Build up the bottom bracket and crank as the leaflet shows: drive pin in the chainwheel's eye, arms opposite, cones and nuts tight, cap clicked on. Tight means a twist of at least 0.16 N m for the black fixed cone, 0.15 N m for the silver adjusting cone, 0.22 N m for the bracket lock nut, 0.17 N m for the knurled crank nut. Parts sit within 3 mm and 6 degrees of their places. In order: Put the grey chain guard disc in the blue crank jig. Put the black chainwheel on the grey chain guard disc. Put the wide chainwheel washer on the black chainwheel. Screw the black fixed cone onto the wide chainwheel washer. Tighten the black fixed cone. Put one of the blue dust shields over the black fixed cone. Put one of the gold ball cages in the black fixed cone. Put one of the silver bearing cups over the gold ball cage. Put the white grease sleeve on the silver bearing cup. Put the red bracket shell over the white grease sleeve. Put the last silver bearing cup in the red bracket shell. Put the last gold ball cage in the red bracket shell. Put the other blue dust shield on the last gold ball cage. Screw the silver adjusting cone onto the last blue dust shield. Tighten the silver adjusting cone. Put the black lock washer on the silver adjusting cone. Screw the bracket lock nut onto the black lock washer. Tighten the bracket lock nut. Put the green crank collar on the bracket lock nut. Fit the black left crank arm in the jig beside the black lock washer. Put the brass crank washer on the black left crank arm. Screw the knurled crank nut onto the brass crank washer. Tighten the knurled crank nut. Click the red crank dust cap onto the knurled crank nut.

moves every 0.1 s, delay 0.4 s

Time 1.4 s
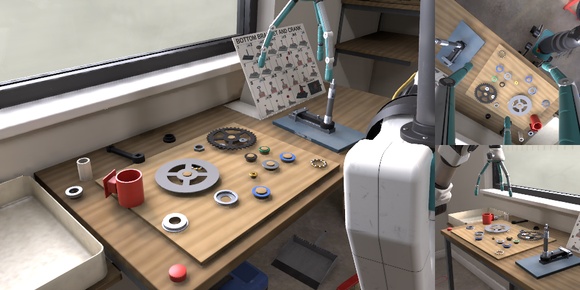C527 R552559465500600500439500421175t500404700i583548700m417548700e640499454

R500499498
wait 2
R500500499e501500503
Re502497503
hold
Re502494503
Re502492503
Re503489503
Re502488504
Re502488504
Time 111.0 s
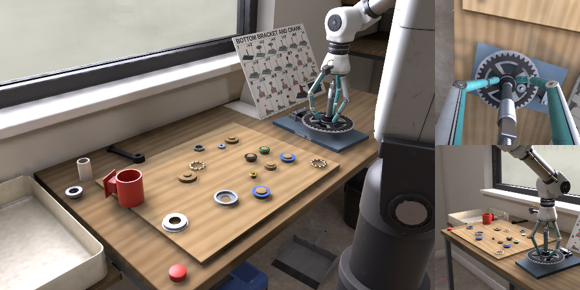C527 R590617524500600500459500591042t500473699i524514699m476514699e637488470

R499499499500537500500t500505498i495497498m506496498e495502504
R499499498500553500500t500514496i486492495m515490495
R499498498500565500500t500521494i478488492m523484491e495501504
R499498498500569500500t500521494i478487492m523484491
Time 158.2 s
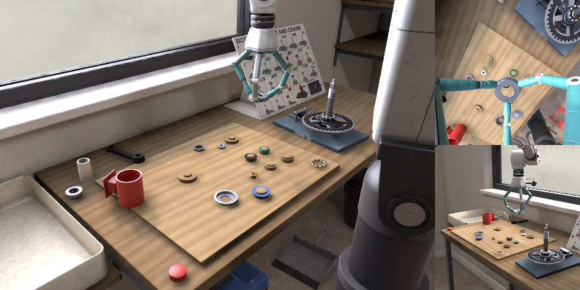C527 R532592491500600500572499431048t500470672i527515674m473515674e614485484

R550488528
R550490529
R550493529
R550496530501500500500e519494484
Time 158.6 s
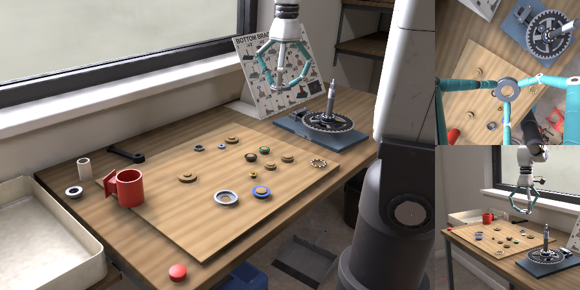C527 R546588500500600500572500431048t500470672i527515674m473515674e626477477

R551498529
R550500529
R546500526
R541501523
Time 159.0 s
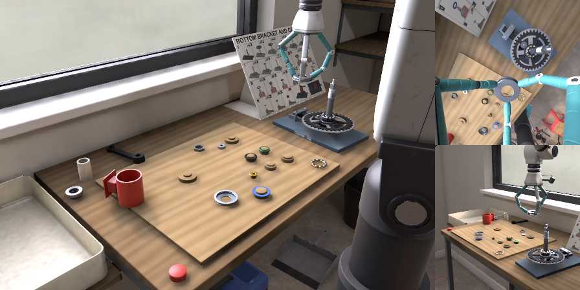C527 R563585509500600499572499431048t500470672i527515674m473515674e634471471

R532500518
R524500513
R514499508
hold
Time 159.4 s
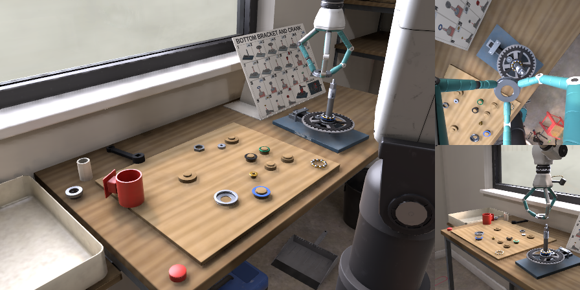C527 R581585520500600500572500431048t500470672i527515674m473515674e639469466

hold
Rt500503500i495496497m506498497
hold
hold
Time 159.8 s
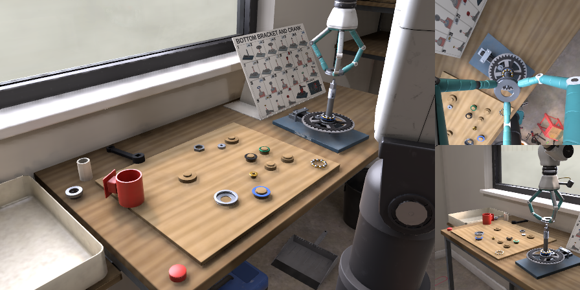C527 R591585526500600500572500431048t500470672i527515674m473515674e641469464

hold
hold
R498498498
hold
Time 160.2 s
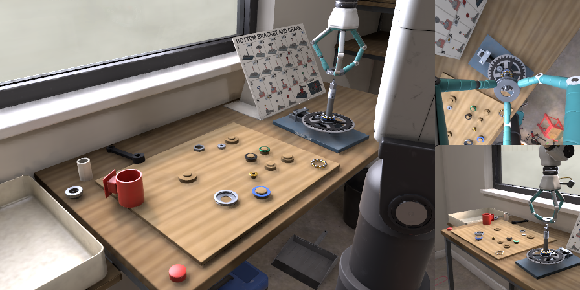C527 R591585526500600500572500431048t500470673i527515673m474515673e641469464

hold
hold
hold
R499506494501500501500
R498515490502500502500
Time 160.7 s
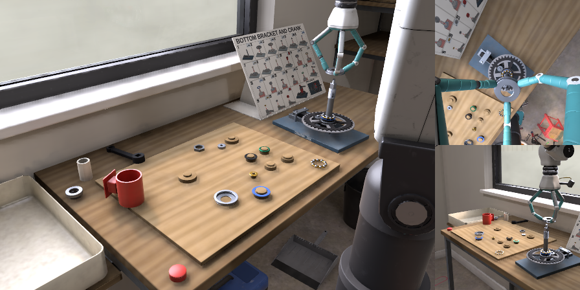C527 R591585526500600500572500431049t500470673i527515673m474515673e641469464

R499529490502500503500e499512504
R499539493502500503500i494497498m505497499e496517508
R499547496502500503500e493523512
R500550498503500503500
R500550499503500503500
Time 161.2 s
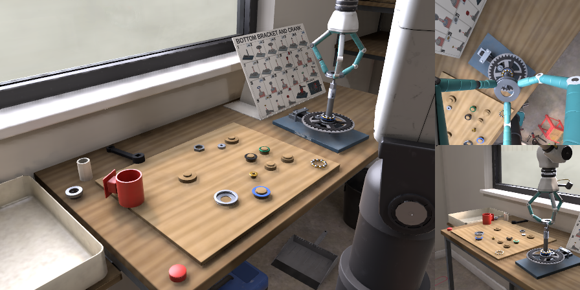C527 R591588524499600501572502431049t500470673i527515673m474515673e641469464

R500546498503500502500
R500538499
R499528499502500501500
R500516499
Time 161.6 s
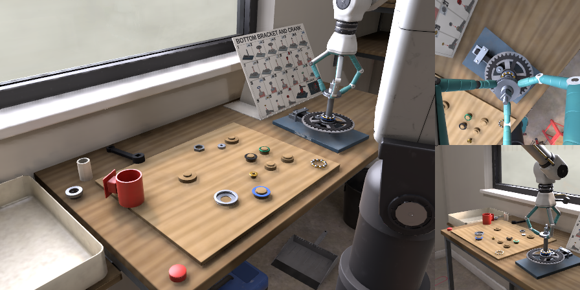C527 R590602524496600503572505431048t500470673i527515673m473515674e640474466

hold
hold
hold
R498498497
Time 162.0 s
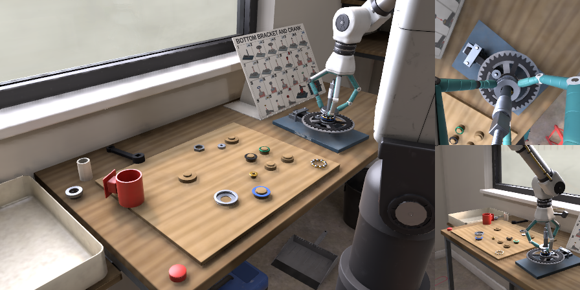C527 R590617524494600505572508431048t500470673i527515673m473515674e636479471

hold
hold
hold
hold
hold
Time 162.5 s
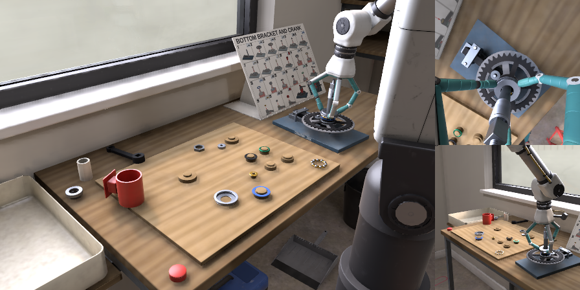C527 R590618524494600506572509431048t500470673i527515673m473515674e635480471

R500498498
Rt500504498m505497498
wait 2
R500500499
R500501499
R499502499
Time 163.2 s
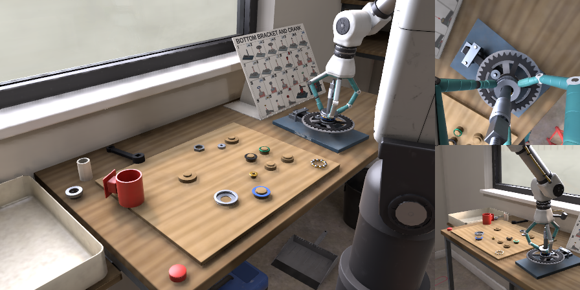C527 R590618524493600506572509431048t500470673i527515673m473515674e635480471

hold
R498500499
hold
R498499499
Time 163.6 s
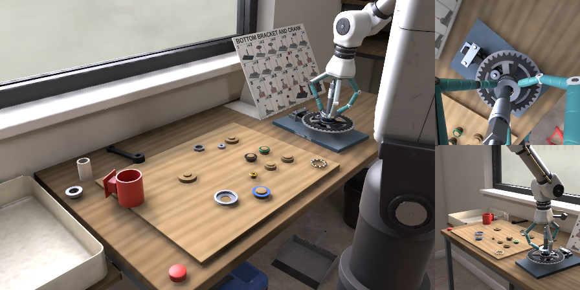C527 R590618524494600506572509431048t500470672i527515673m473515674e635480471

R498499499
hold
R499500499499500499500
R499500499498500498500
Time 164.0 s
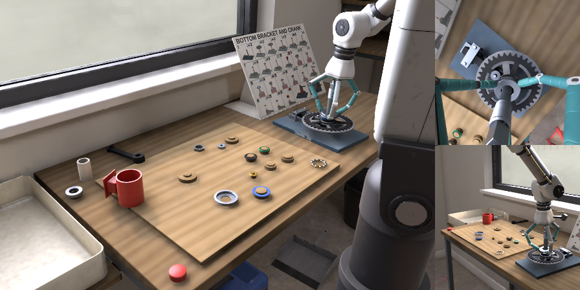C527 R590619524493600506572509431048t500470672i527515673m473515674e635480472

R499501499497500496500
R499500499496500495500
R499500498496500495500
R499500498497500496500
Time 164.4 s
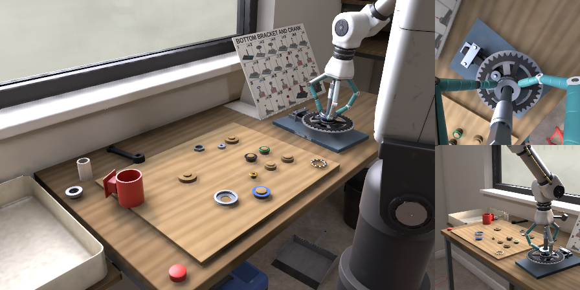C527 R590619524494600505572508431048t500470672i527515673m473515674e634481472

hold
hold
hold
Rt500502500i496496499m503499499
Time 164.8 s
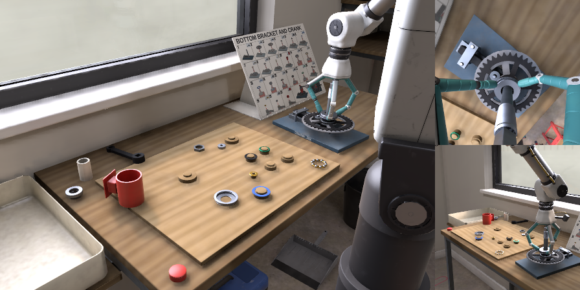C527 R590620524499600501573502431048t500470672i527515673m473515674e632482474

Rt500501500i499499500m501500500
Rt500500502i500500502m500500502
R500499499t500499504i501501504m499501504
R500498499t500499505i501501505m499500505
R500498498t500499503
R500495498
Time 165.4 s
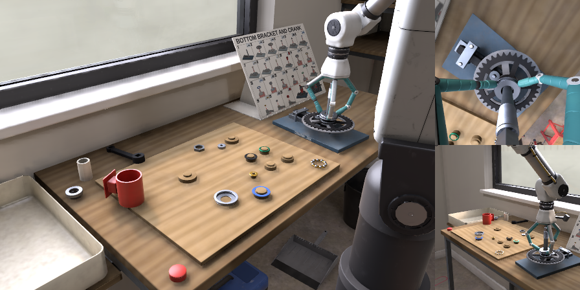C527 R590620524500600500572500431048t500470672i527515673m474514674e630482475

R500488498e506501496
R500477499
R499462499m500500499
R499450498t500499501i500500499m499501499
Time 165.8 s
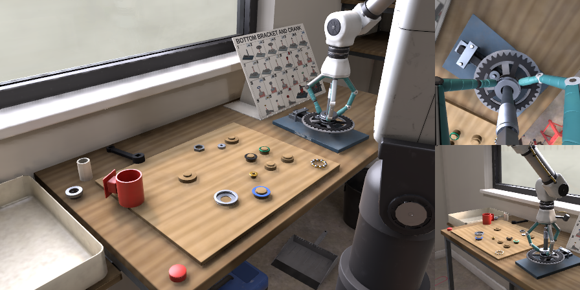C527 R590619524500600500572500431051t500469677i529517679m473515679e631482475

R499441498t500498501i501500499m498502499
R500437498499500500500t500498501i501501500m498502500
R500437498e516485483
R500441499t500499500m499501500
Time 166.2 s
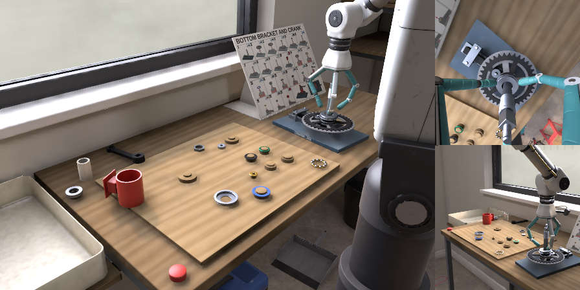C527 R590611524500600501573500431051t500468677i528516679m473514678e634480472

R499452499
R499464499
R499479498
hold
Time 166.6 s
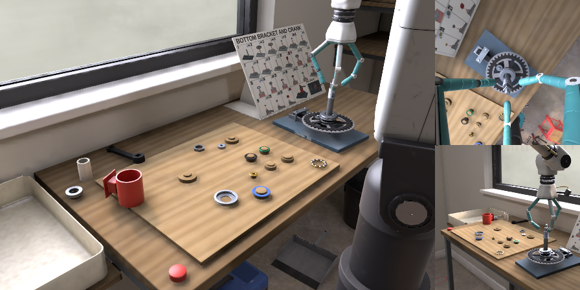C527 R590592524500600500573500431055t500466678i529517678m471516678e640472466

R500496499
hold
hold
hold
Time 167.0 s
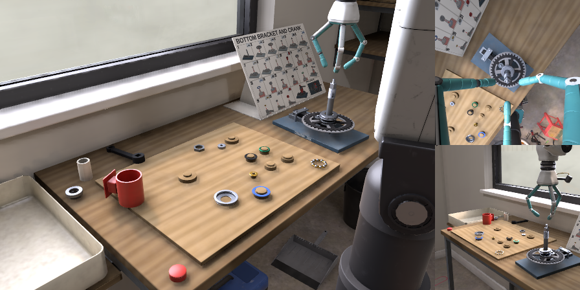C527 R590581524500600500573500431056t500466678i529517678m470517678e643469462

Rt500497503i503501503m498502503
Rt500483513i515508513m486508513
Rt500461520i533519520m467519520
Rt500453516i538522516m462522517
Rt500462507i530518508m469518508
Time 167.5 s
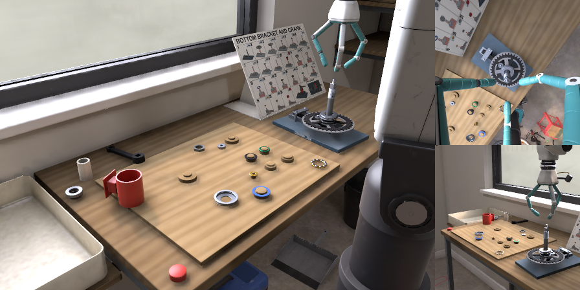C527 R590580524500600500572500431056t500466678i529517678m470517678e643468462

Rt500479501i520512501m480512501
Rm490506499
hold
hold
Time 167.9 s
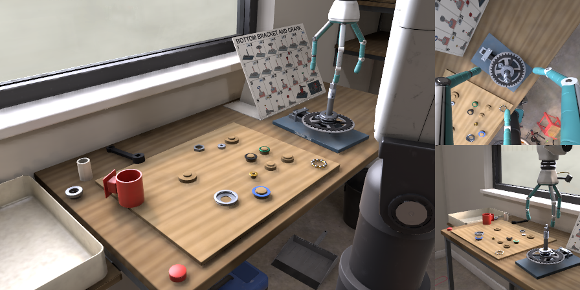C527 R590580524500600500572500431135t500425699i563536699m437537699e643468462

R499506499t500506500i495497500m505497500
R499514499t500511500i490494500m510494500
R499522499t500511500i491494500m510494500
R500525499t500510499i491495499m509494499
R500525498t500510500i491495500m510494500
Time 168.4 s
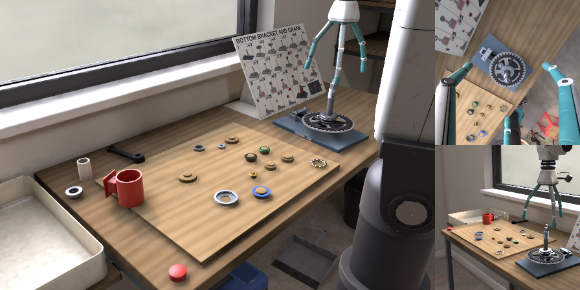C527 R590580524500600500572500431175t500404700i583548700m417548700e643468462

R500525498t500511500i490495500m510494500
R500525499t500512500i490494500m511494500e493515510
R499526499t500511500i490494500m510494500
R499526499t500511500i490494500m511494500
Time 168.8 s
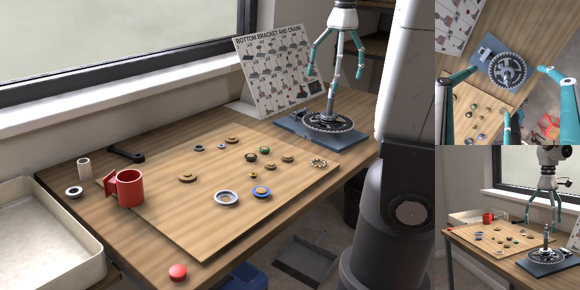C527 R590586524500600500572500431152t500418700i571541700m429541700e642470464

R499525498t500511500i490494500m511494500
R499523499t500511500i490494500m511494500
R500520499t500511500i490494500m511494500
R500514499t500511500i490494500m510494500
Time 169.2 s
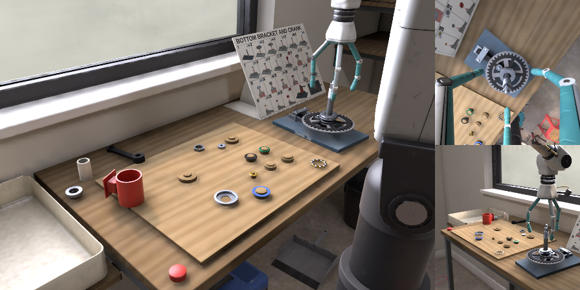C527 R590595524500600500572500431121t500433700i558534700m443533699e640473466

Rt500512500i490494500m510494500
Rt500512500i490494500m504497500
Rt500505500i496498500m504498500
Rm501500500
